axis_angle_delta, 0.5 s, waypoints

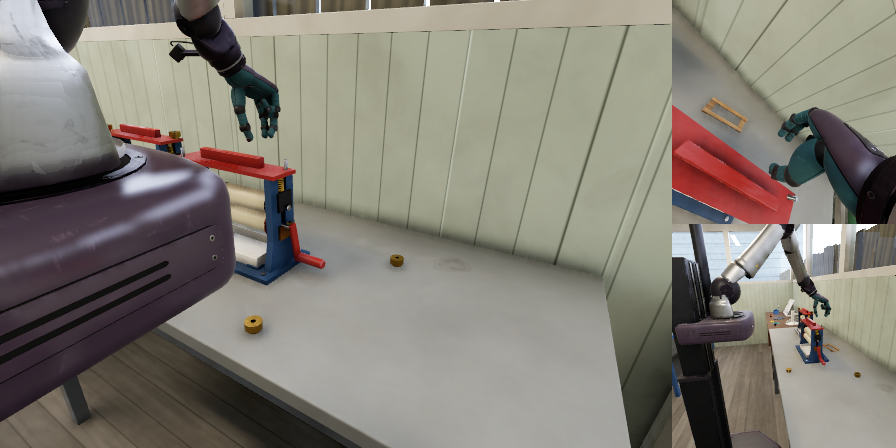R 564 278 268, -1 -19 -98, 100 7 -2, 44, tips 15 17 124, 24 76 125, 7 77 126, -10 40 66, -21 39 60. Base. Camera -15 -265 397, 79 47 -40, 52 -85 2

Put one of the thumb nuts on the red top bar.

position: 11.0 -12.5 -11.4; rotation: 0.43 -0.05 0.90 15.5; gripper: 4.5; thumb: 0.0 0.0 0.0; index: 0.0 0.0 0.0; middle: 0.0 0.0 0.0; ring: 0.0 0.0 0.0; little: 0.0 0.0 0.0
base: 0.0 0.0 0.0
